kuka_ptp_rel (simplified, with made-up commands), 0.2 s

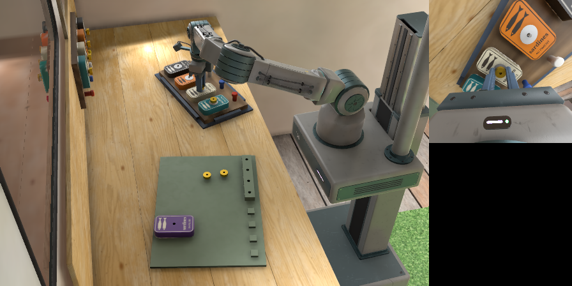R joints -3 65 -78 101 68 74 121, 450 -359 67, 0 0 -100, -53 -85 0, 23. Torso joints 489. Base. Camera 768 1179 1174, -17 -73 -66, -97 24 -1

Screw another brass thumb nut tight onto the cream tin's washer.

PTP_REL {A1 0.00, A2 -0.04, A3 0.04, A4 0.02, A5 -0.02, A6 0.01, A7 -0.06}
GRIP(36.9)
